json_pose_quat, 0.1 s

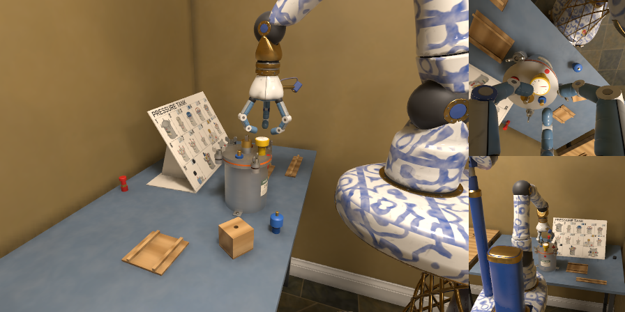R 428 -34 239, 1 -1 -100, -17 99 -1, 44, tips 0 -31 133, 25 15 133, -25 15 132. Base. Camera 276 649 453, 30 -87 -38, -94 -33 0
{"arm": {"position": [0.428, -0.034, 0.239], "rotation": [0.005, -0.084, 0.996, -0.006], "gripper": 0.044, "thumb": [0.000, -0.031, 0.133], "index": [0.025, 0.015, 0.133], "middle": [-0.025, 0.015, 0.132]}, "base": [0.000, 0.000, 0.000]}

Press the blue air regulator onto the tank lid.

{"arm": {"position": [0.404, 0.002, 0.231], "rotation": [-0.002, -0.085, 0.996, -0.005], "gripper": 0.049, "thumb": [0.000, -0.033, 0.134], "index": [0.028, 0.017, 0.134], "middle": [-0.028, 0.017, 0.133]}}
